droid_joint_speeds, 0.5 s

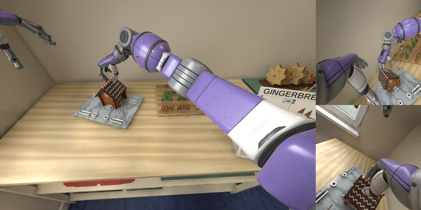R joints 102 11 -52 41 82 -66 -40, 699 -29 197, 5 13 -99, 53 84 14, 23, tips 15 27 125, 24 65 125, 6 66 125, -10 41 66. L joints 106 33 -39 70 82 -80 -21, 649 151 375, 17 -20 -97, -63 73 -26, 96, tips 15 12 123, 21 -106 124, 4 -106 125, -13 -107 122. Torso joints 429. Base. Camera 160 -34 513, 64 -30 -71, -43 -91 0

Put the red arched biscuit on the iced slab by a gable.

[0.00, 0.01, 0.00, 0.02, 0.00, 0.00, 0.01, 0.76, 0.000, 0.000, 0.000, 0.000, 0.000, 0.000, 0.000, 0.000, 0.000, 0.000, 0.000, 0.000, 0.00, 0.00, 0.00, 0.01, 0.00, 0.00, 0.01, 0.00, 0.000, 0.000, 0.000, 0.000, 0.000, 0.000, 0.000, 0.000, 0.000, 0.000, 0.000, 0.000, 0.000, -0.087, -0.168, 0.194]
